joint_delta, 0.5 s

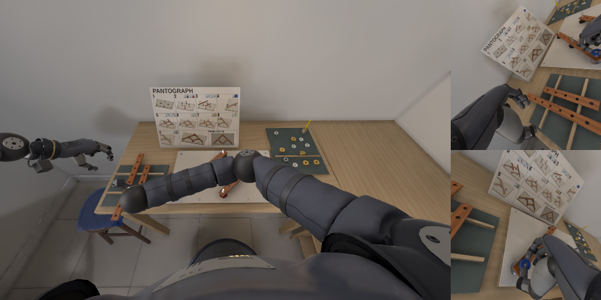R joints 59 -17 -97 82 31 -112 127, 388 157 58, 0 0 -100, 86 -51 0, 9, tips 18 29 107, 18 62 108, 6 44 67, -10 42 60, -21 40 54. L joints 93 81 -110 95 114 -42 -42, 502 413 151, 0 0 -100, -74 67 0, 41, tips 15 -19 124, 23 -75 126, 6 -75 125, -10 -41 66, -21 -39 60. Torso joints 738. Base. Head -9 53. Camera 124 -11 641, 60 -9 -80, -15 -99 0

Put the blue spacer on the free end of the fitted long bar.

R465502510484456505479497t500501499i500497499m500500501r500500500l500500500 L500500500500500499500501t500500500i500500500m500500500r500500500l500500500 B500500500
